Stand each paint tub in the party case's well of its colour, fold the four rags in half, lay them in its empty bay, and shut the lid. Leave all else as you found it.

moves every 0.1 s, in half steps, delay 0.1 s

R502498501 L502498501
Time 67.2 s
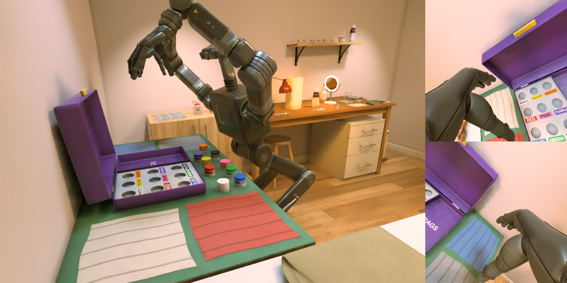C518 R428513562500600500411500455096t515488623i521606624m504606625r487607622l472604602e442502643 L454509453500600500589500545096t515512623i521394624m504394625r487393622l472396602e535510458

B499503499
B496510497
L504498501 B492521494
B488532491
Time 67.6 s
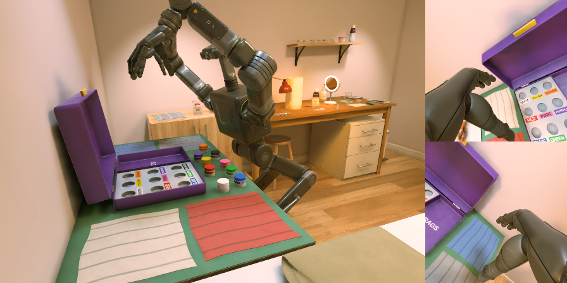C518 R429513562501600500411501455096t515488623i521606624m504606625r487607622l472604602e443502642 L454509453501600500589500545096t515512623i521394624m504394625r487393622l472396602e536510457

B484541488
B481548486
B480555484
B478559482
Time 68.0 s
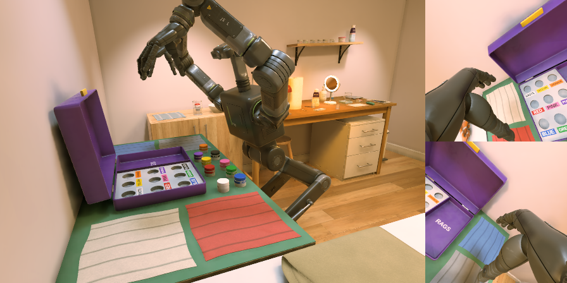C518 R444513552500600500409500458096t515488623i521606624m504606625r487607622l472604602e459501633 L465508442500600500591500542096t515512623i521394624m504394625r487393622l472396602e545510445

B477562481
R503498500 B477563481
B477562482
B478560483
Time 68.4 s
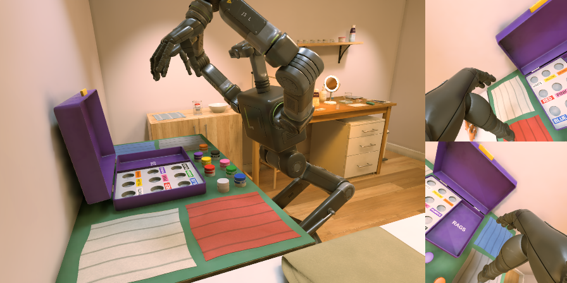C518 R465513536500600500407500464096t515488623i521606624m504606625r487607622l472604602e488502615 L480509425500600500593500536096t515512623i521394624m504394625r487393622l472396602e561510421

B480554484
B482549485
B484541488
B488531491
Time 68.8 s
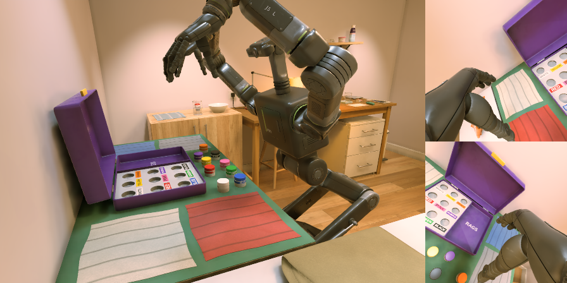C518 R479513525500600500405500468096t515488623i521606624m504606625r487607622l472604602e502502604 L489509413500600500595500532096t515512623i521394624m504394625r487393622l472396602e568510408

B492521494
B496511497
hold
hold
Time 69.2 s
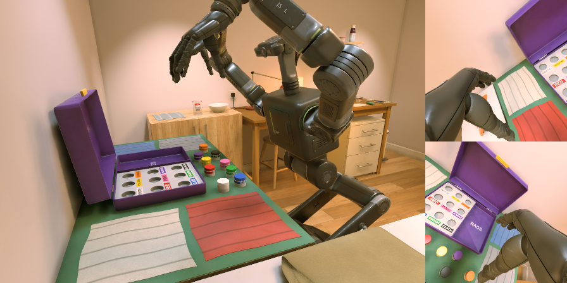C518 R484513520500600500405500470096t515488623i521606624m504606625r487607622l472604602e510502598 L492509409500600500595500531096t515512623i521394624m504394625r487393622l472396602e573510401

hold
hold
R506496499 L506498499
hold
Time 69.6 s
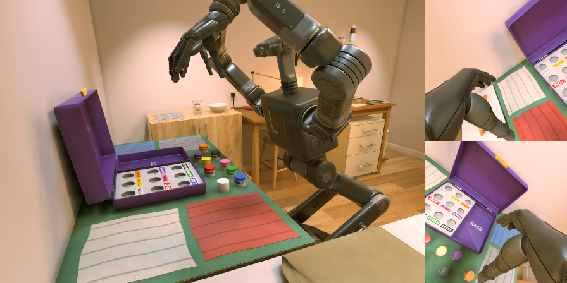C518 R484513521500600500405500469096t515488623i521606624m504606625r487607622l472604602e510502598 L492509409500600500595500531096t515512623i521394624m504394625r487393622l472396602e573510401

Li501500500r500511501l500502501
R500500503 Li502500500m501500500r500542494l502524507
Lm502500500r502564467l506554496
Li502500500r503553448l507562468
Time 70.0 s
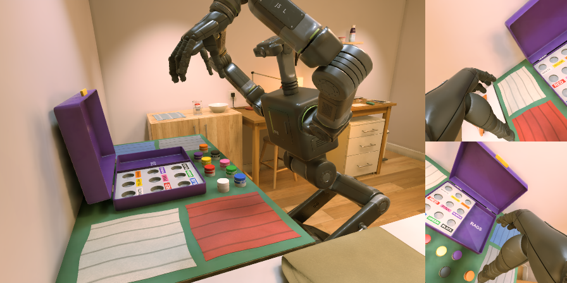C518 R484513521500600500405500469096t515488623i521606624m504606625r487607622l472604602e510502598 L492509409500600500595500531096t515512623i523395624m505394625r488435615l474421609e573510401

Lr502525453l504539454
Lr501504475l502513464
hold
Lr500500497
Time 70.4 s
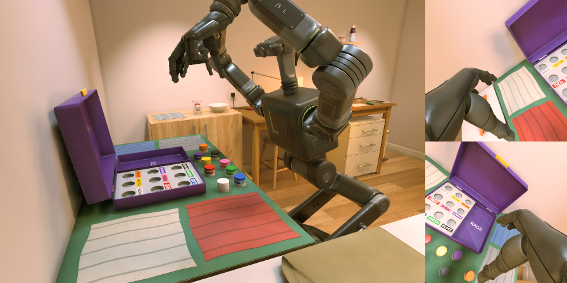C518 R484513521500600500405500469096t515488623i521606624m504606625r487607622l472604602e510502598 L492509409500600500595500531096t515512623i524395624m506394625r490460568l478461564e573510401

Ll501500498
Ri501500500r500489501l500498501
Ri502500500m501500500r500458494l502476507 Ll500500498
Rm502500500r502436467l506446496 Ll500500498
Ri502500500m502500500r503447447l507438468
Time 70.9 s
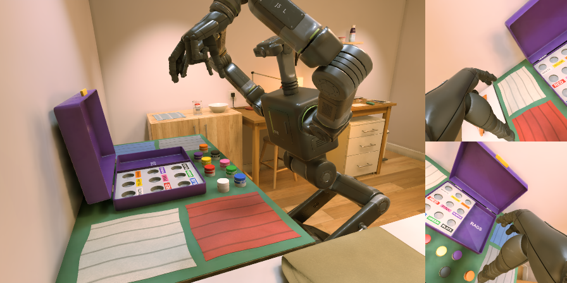C518 R484513521500600500405500469096t515488623i523605624m505606625r488565615l474579609e510502598 L492509409500600500595500531096t515512623i524395624m506394625r490460566l479461561e573510401

Rr502475453l504461454
Rr501496475l501488464 Ll500500499
Rl501500483
Ri500498501r500501497l501500495 Li500502501
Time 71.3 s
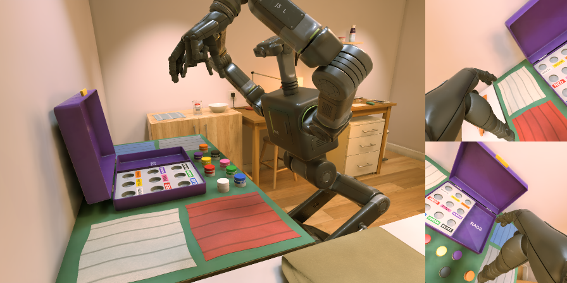C518 R484513521500600500405500469096t515488623i524605624m506606625r490540568l478539563e510502598 L492509409500600500595500531096t515512623i524395624m506394625r490460566l478461560e573510401

R502504504500498500500t500506501i500491501m500494500l501500496 L502502504t500494501i500509501m500506500
R501514508500494500500t500511501i500486501m500488500l500500498 L505512509500502500500t500489501i500514501m500512500
R500530516500490500500t500511501i500488500m500488500 L508526519500506500500t500489501i500512500m500512500
R502544523500484500500t500512500i500490499m500488500 L508540528500508500500t500488500i500510499m500512500
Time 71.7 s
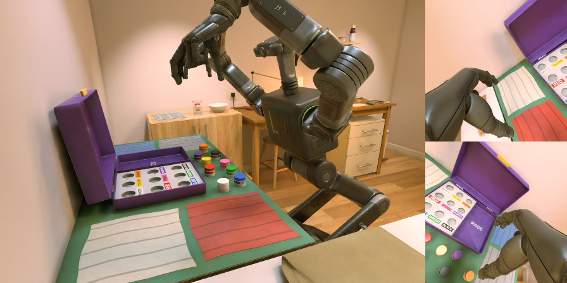C518 R484516522500600500406500466082t515497624i524592626m506596625r490541566l479539560e509504601 L492512411500600500596500529081t515503624i524408626m506404625r490460566l478461560e574512399

R501562530500478500500t500511500i500496500m500489500 L511556537500510500500t500489500i500504500m500511500
R502578535500474500500t500506500i500495500m500495500 L514570545500514500500t500494500i500505500m500505500
R501588540498470499500t500502500i500499500m501500500e497570570 L516582550500516500500t500498500i500501500m501500500e521538471
R501592543498468499500t500506500i500495500m500498500r500500499 L516586552500516500500t500494500i500505500m500502500r500500499e523534475
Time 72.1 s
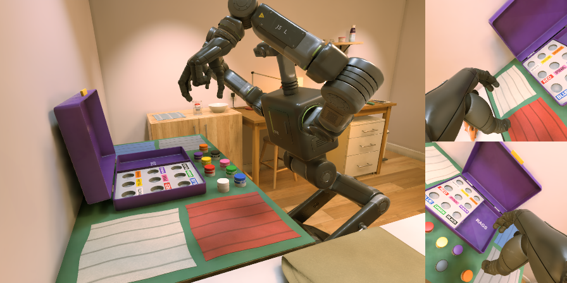C518 R484532528500600500414500450066t515506624i524586625m506588625r490541566l478539560e507516613 L495526419500600500598500520065t515494624i524414625m506412625r490460566l478461560e578519393

R501594543500466500500t500502500i500499500r500499500 L518588554500516500500t500498500i500501500m500502500r500499500
R501596543500466500500t500506500i500497500m500496500r500500499 L517588555500516500500t500494500i500503500m500504500r500500499
R501596543500466500500t500499500i500501500m500499500r500500501 L516588552501516498500t500501500i500499500m500501500r500500501
R501596543500468500500 L516586552503516500500
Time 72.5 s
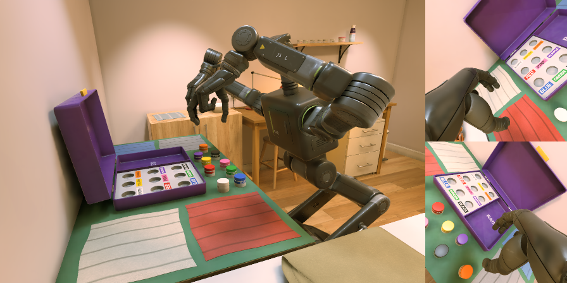C518 R484552537500600500428500430059t515511624i524584625m506585625r490540566l478539560e510533627 L498545430500600499600500509058t515489624i524416625m506415625r490460566l478461560e581527389

R503594541500468500500 L518588554502516501500
R501590540500468500500 L518588554500516500500e503524490
R502580535500472500500 L516586552500516500500
R501568530500476500500 L515582548500514500500r500500499
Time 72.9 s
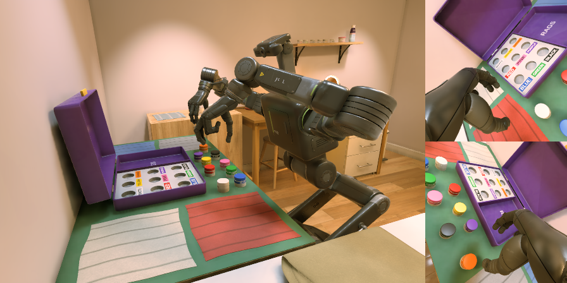C518 R484571545500600500446500416061t515509624i524585625m506585625r490540567l478539560e518546637 L501563441500600499600500497061t515491624i524415625m506415625r490460567l478461560e581532387

R501550521500482500500 L514576543501512498500
R500534516500488500500 L514564537501512498500
R502518510500494500500 L511546527502510501500
L508530519
